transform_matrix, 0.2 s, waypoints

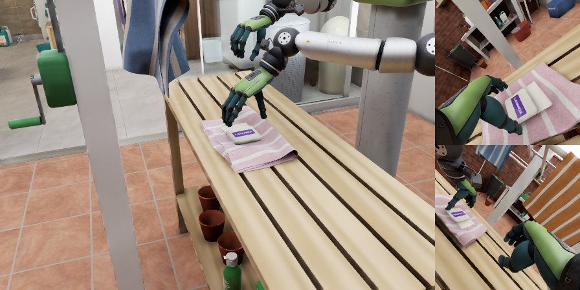R 352 -278 883, 36 1 -93, 93 0 36, 32, tips 15 23 124, 21 70 125, 4 70 125, -12 70 121, -27 72 109. L 528 -72 786, 3 -2 -100, -95 31 -4, 92, tips 15 7 125, 21 -100 126, 4 -100 125, -13 -100 122, -28 -100 104. Camera 1156 713 1217, -50 -74 -45, -81 58 -5
right matrix: -0.004 0.932 0.362 0.352 1.000 0.000 0.011 -0.278 0.011 0.362 -0.932 0.883; gripper: 0.032; thumb: 0.015 0.023 0.124; index: 0.021 0.070 0.125; middle: 0.004 0.070 0.125; ring: -0.012 0.070 0.121; little: -0.027 0.072 0.109
left matrix: -0.315 -0.949 0.032 0.528 -0.949 0.315 -0.016 -0.072 0.005 -0.036 -0.999 0.786; gripper: 0.092; thumb: 0.015 0.007 0.125; index: 0.021 -0.100 0.126; middle: 0.004 -0.100 0.125; ring: -0.013 -0.100 0.122; little: -0.028 -0.100 0.104

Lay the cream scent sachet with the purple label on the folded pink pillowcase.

right gripper: 0.033; thumb: 0.015 0.022 0.124; index: 0.021 0.070 0.126
left matrix: -0.390 -0.915 0.100 0.524 -0.921 0.386 -0.061 -0.005 0.018 -0.116 -0.993 0.832; thumb: 0.015 0.006 0.125; index: 0.021 -0.100 0.125; little: -0.028 -0.101 0.105
